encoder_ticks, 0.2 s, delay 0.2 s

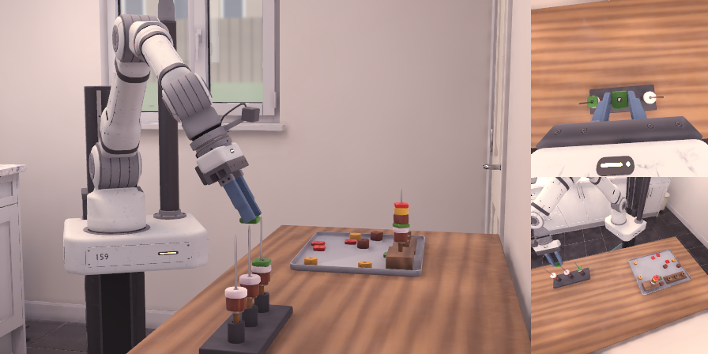R joints -8 37 77 31 52 110, 730 187 213, 23 44 -87, 88 -47 -1, 31. Torso joints 510. Base. Camera 1973 -102 432, -96 25 -12, 25 97 0
1954,2473,2922,2396,2637,3300,31,510,0,0,2048

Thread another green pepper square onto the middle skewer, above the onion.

1955,2500,2957,2425,2584,3255,30,510,0,0,2048
